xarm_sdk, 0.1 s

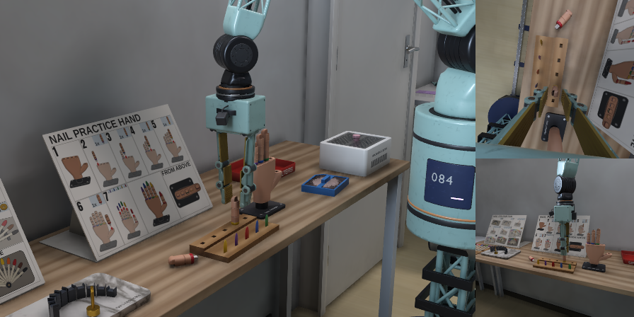R 558 -375 95, 0 0 -100, 6 -100 -1, 38. Camera 1794 504 623, -78 -55 -28, -58 82 0
arm.set_servo_cartesian([557.6, -375.4, 94.5, -179.7, 0.2, 3.4])
arm.set_gripper_position(184)

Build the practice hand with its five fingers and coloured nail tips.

arm.set_servo_cartesian([558.4, -374.8, 82.5, -179.9, 0.0, 3.4])
